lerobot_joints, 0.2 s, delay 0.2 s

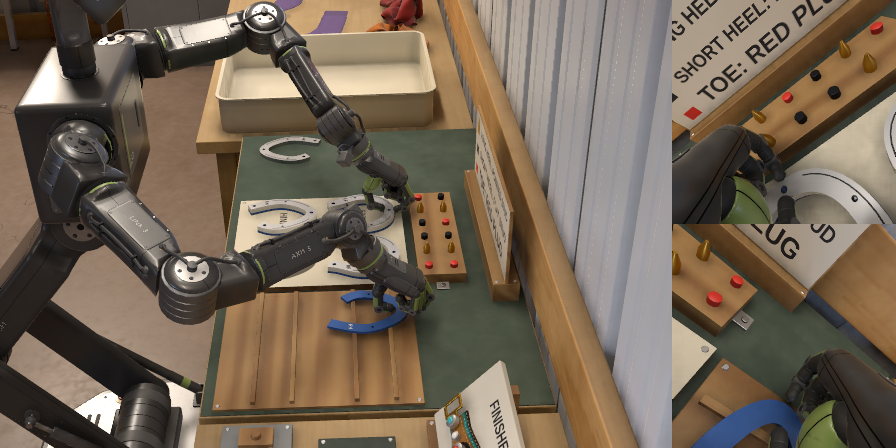R joints 63 47 -71 89 47 -62 46, 592 -258 -1, -1 -1 -100, 100 -1 -1, 15, tips 17 25 107, 17 68 108, 6 43 74, -10 40 66, -21 39 59. L joints 96 23 -119 87 57 -49 83, 589 74 8, 0 -4 -100, -100 5 0, 7, tips 18 -32 105, 18 -63 109, 6 -45 63, -10 -43 56, -22 -42 51. Torso joints 381. Base. Camera 483 -1626 1076, 0 84 -54, 100 -2 -4
{"right_j1.pos": 63.4, "right_j2.pos": 47.3, "right_j3.pos": -71.0, "right_j4.pos": 89.1, "right_j5.pos": 46.5, "right_j6.pos": -61.9, "right_j7.pos": 46.4, "right_grip.pos": 16, "right_thumb_x.pos": 17.3, "right_thumb_y.pos": 25.3, "right_thumb_z.pos": 106.6, "right_index_x.pos": 17.1, "right_index_y.pos": 68.1, "right_index_z.pos": 107.6, "right_middle_x.pos": 6.3, "right_middle_y.pos": 43.4, "right_middle_z.pos": 74.1, "right_ring_x.pos": -9.9, "right_ring_y.pos": 40.3, "right_ring_z.pos": 65.8, "right_little_x.pos": -21.2, "right_little_y.pos": 39.3, "right_little_z.pos": 59.3, "left_j1.pos": 96.3, "left_j2.pos": 22.6, "left_j3.pos": -119.0, "left_j4.pos": 87.1, "left_j5.pos": 56.7, "left_j6.pos": -48.6, "left_j7.pos": 82.9, "left_grip.pos": 8, "left_thumb_x.pos": 17.7, "left_thumb_y.pos": -31.8, "left_thumb_z.pos": 105.4, "left_index_x.pos": 18.2, "left_index_y.pos": -63.4, "left_index_z.pos": 108.9, "left_middle_x.pos": 6.4, "left_middle_y.pos": -44.7, "left_middle_z.pos": 62.9, "left_ring_x.pos": -10.0, "left_ring_y.pos": -43.2, "left_ring_z.pos": 55.7, "left_little_x.pos": -22.0, "left_little_y.pos": -41.8, "left_little_z.pos": 50.5, "t1.pos": 381.2, "forward.pos": 0.0, "left.pos": 0.0, "turn_left.pos": 0.0}

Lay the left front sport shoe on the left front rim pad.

{"right_j1.pos": 63.4, "right_j2.pos": 47.2, "right_j3.pos": -71.0, "right_j4.pos": 89.0, "right_j5.pos": 46.5, "right_j6.pos": -61.9, "right_j7.pos": 46.4, "right_grip.pos": 7, "right_thumb_x.pos": 17.3, "right_thumb_y.pos": 29.4, "right_thumb_z.pos": 106.5, "right_index_x.pos": 17.5, "right_index_y.pos": 59.6, "right_index_z.pos": 107.7, "right_middle_x.pos": 6.3, "right_middle_y.pos": 43.4, "right_middle_z.pos": 74.2, "right_ring_x.pos": -10.0, "right_ring_y.pos": 40.3, "right_ring_z.pos": 66.0, "right_little_x.pos": -20.9, "right_little_y.pos": 39.3, "right_little_z.pos": 59.3, "left_j1.pos": 96.3, "left_j2.pos": 22.7, "left_j3.pos": -119.1, "left_j4.pos": 87.2, "left_j5.pos": 56.6, "left_j6.pos": -48.5, "left_j7.pos": 82.8, "left_grip.pos": 15, "left_thumb_x.pos": 16.8, "left_thumb_y.pos": -25.7, "left_thumb_z.pos": 107.3, "left_index_x.pos": 17.5, "left_index_y.pos": -68.7, "left_index_z.pos": 108.7, "left_middle_x.pos": 6.4, "left_middle_y.pos": -44.8, "left_middle_z.pos": 62.8, "left_ring_x.pos": -10.3, "left_ring_y.pos": -42.6, "left_ring_z.pos": 55.7, "left_little_x.pos": -21.6, "left_little_y.pos": -41.8, "left_little_z.pos": 50.5, "t1.pos": 381.1, "forward.pos": 0.0, "left.pos": -0.2, "turn_left.pos": 0.0}
